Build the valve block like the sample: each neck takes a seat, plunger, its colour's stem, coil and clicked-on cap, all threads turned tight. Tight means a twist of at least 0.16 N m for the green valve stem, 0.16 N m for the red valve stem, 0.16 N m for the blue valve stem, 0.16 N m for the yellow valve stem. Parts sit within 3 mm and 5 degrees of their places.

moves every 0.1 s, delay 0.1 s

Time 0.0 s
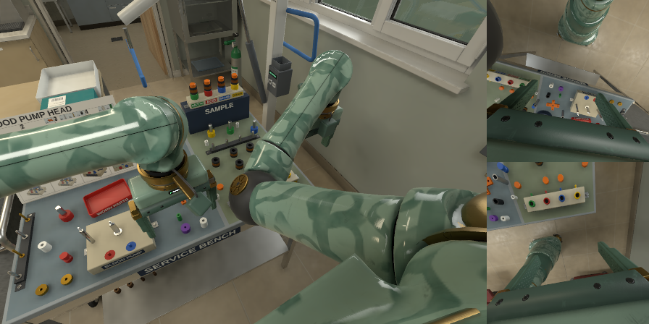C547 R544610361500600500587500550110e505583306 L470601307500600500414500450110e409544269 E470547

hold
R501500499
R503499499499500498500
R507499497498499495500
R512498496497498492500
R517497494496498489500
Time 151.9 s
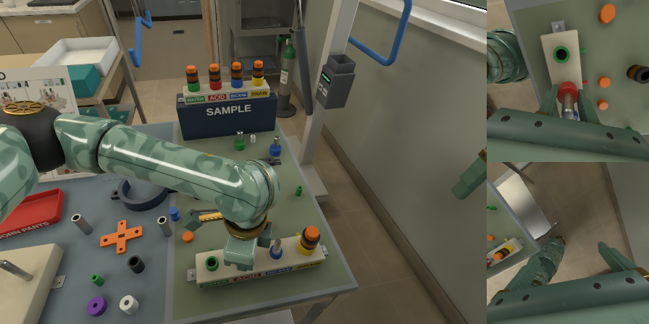C545 R599574303500600500600500491110e635537243 L500618299500600501529499596035e430550310 E505545

L502500498499555500500
L502500498499554500500
L502499498499555500500
L502499498499555500500
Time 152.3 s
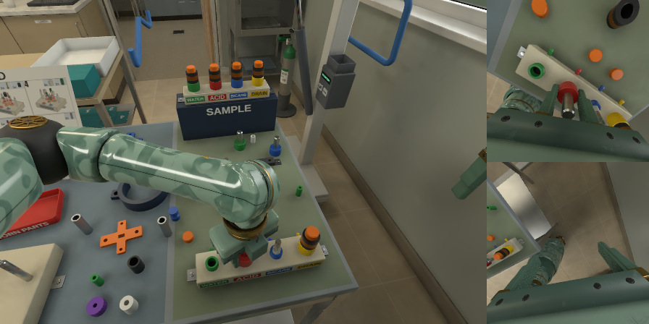C545 R599574303500600500600500491110e635537243 L500618299500600501589499546035e429555309 E505545

L502499498499554500500
L502499498499555500500e501515497
L502499498499554500500
L502499498500555500500
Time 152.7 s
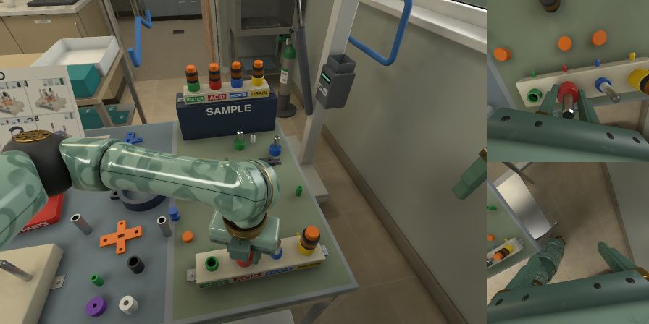C545 R599574303500600500600500491110e635537243 L500618299500600500595500468035e429560307 E505545

L502499498500555500500
L502499498500555500500
L503499498500555500500
L503499498500555500500e502515494
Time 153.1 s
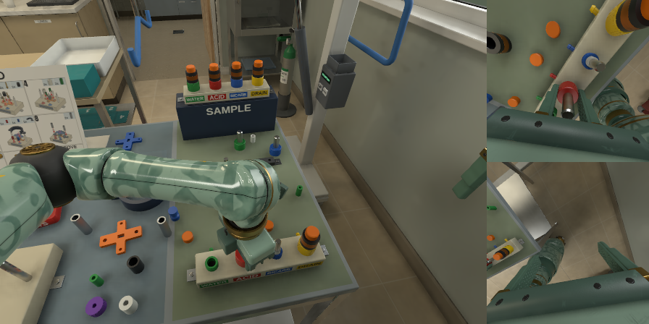C545 R599574303500600500600500491110e635537243 L500618299500600500543500410035e429564306 E505545

L503499498500551499510
L503499498500535499500
L501500499500512500500
L499500500500482500500
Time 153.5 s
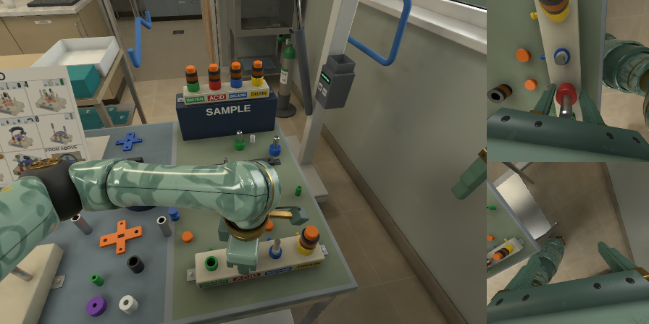C545 R599574303500600500600500491110e635537243 L500618299500600500485500401045e429570304 E505545

L499499500500458500500
L499499500500448500500e499489505
L500499500500446500500
L500500500500446500500
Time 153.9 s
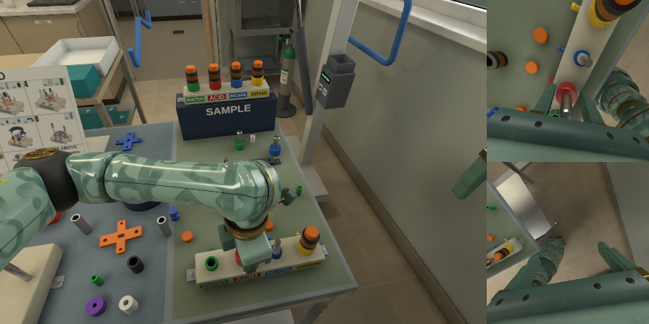C545 R599574303500600500600500491110e635537243 L500618299500600500543500410045e429566305 E505545

L500500500500446500500
L500500499500445500500e500489503
L499499499500445500500
L499499499500446500500
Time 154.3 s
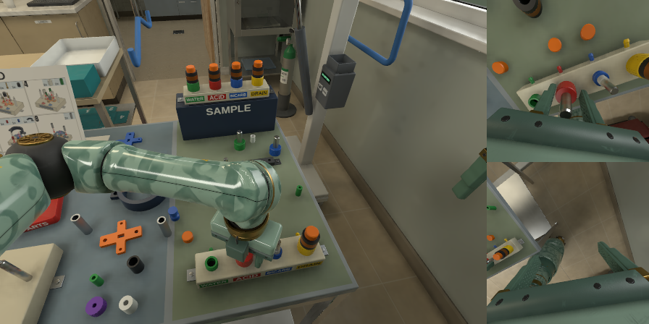C545 R599574303500600500600500491110e635537243 L500618299500600500595500469045e429561307 E505545

L500499500500447500500
L500500500499447500500e501491502
L499500500499445500500
L499500500500446500500
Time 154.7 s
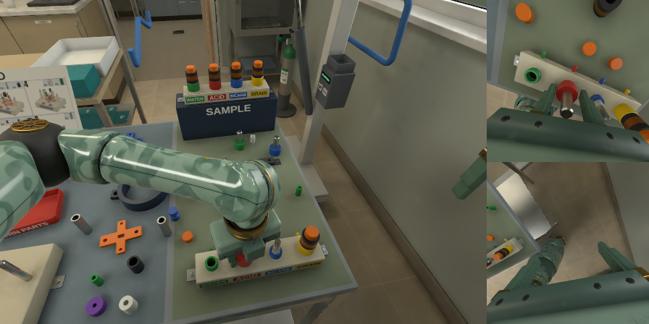C545 R599574303500600500600500491110e635537243 L500618299500600500589500546045e429556309 E505545

L500499499500445501500
L500499499500446501500e503489502
L500500500500446500500
L499500500500446500500
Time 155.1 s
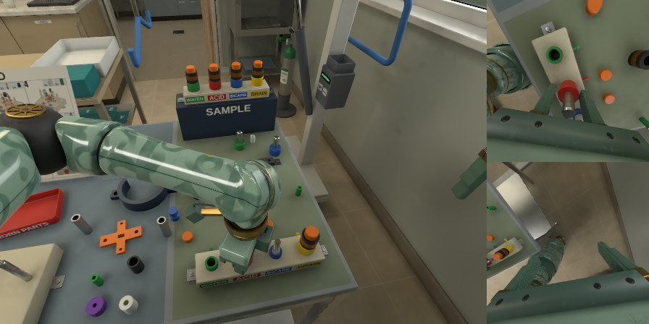C545 R599574303500600500600500491110e635537243 L500618299500600500527500596045e430551310 E505545

L499500500500446500500
L500499500500446500500
L500499499500446500500e503490501
L500499499500446500500
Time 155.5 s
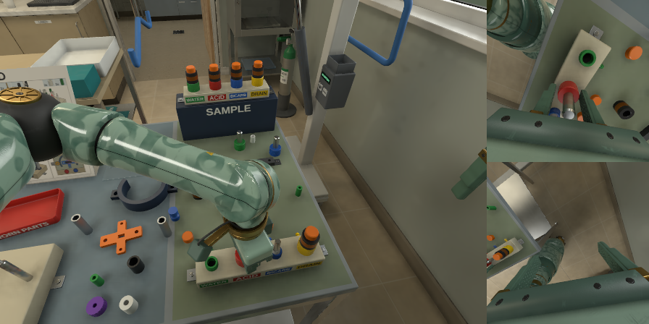C545 R599574303500600500600500491110e635537243 L500618299500600500449500586045e431545310 E505545

L500500500500446500500
L499500500500446500500
L499499500500446500500
L500499499500446500500e505490500
